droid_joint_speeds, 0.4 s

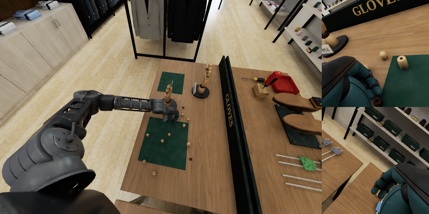R joints 36 106 -28 131 -110 78 -103, 422 -458 1123, 0 1 -100, 76 -65 0, 56, tips 15 11 124, 24 82 125, 6 82 125, -10 41 66. L joints 21 60 -49 97 43 -38 33, 514 328 756, -4 -9 -99, -99 13 3, 21, tips 15 -28 124, 23 -64 125, 6 -65 125, -10 -40 66. Torso joints 369. Base. Head 53 56. Camera 203 57 1521, 34 45 -83, 80 -60 0

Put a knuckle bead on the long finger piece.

[0.00, 0.00, 0.00, 0.00, 0.00, 0.00, 0.00, 0.42, 0.000, 0.000, 0.000, 0.000, 0.000, 0.000, 0.000, 0.000, 0.000, 0.000, 0.000, 0.000, -0.01, 0.02, 0.00, 0.01, 0.01, 0.01, 0.00, 0.91, 0.000, -0.016, 0.000, 0.000, 0.021, 0.000, 0.000, 0.017, 0.000, 0.000, 0.000, 0.000, 0.000, 0.000, 0.000, 0.000, 0.00, 0.00]
